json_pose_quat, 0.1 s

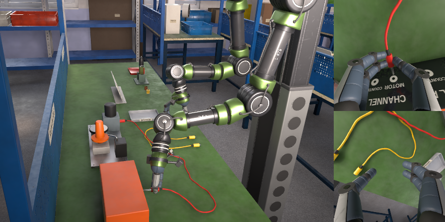R 330 -203 911, 19 -18 -96, 70 -66 27, 58, tips 0 -38 146, 12 37 147, -12 37 147. L 528 255 856, 6 -2 -100, 34 94 0, 9, tips 0 14 144, 12 -14 144, -12 -9 146. Base. Camera 750 1143 1571, -25 -88 -41, -97 26 4
{"right": {"position": [0.330, -0.203, 0.911], "rotation": [0.123, 0.910, 0.392, 0.054], "gripper": 0.058, "thumb": [0.000, -0.038, 0.146], "index": [0.012, 0.037, 0.147], "middle": [-0.012, 0.037, 0.147]}, "left": {"position": [0.528, 0.255, 0.856], "rotation": [0.029, 0.174, 0.984, -0.004], "gripper": 0.009, "thumb": [0.000, 0.014, 0.144], "index": [0.012, -0.014, 0.144], "middle": [-0.012, -0.009, 0.146]}, "base": [0.000, 0.000, 0.000]}

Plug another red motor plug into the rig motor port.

{"right": {"position": [0.304, -0.181, 0.906], "rotation": [0.079, 0.979, 0.190, -0.008], "middle": [-0.012, 0.038, 0.147]}, "left": {"gripper": 0.000, "thumb": [0.000, -0.006, 0.135], "index": [0.012, -0.006, 0.141], "middle": [-0.012, 0.017, 0.131]}}
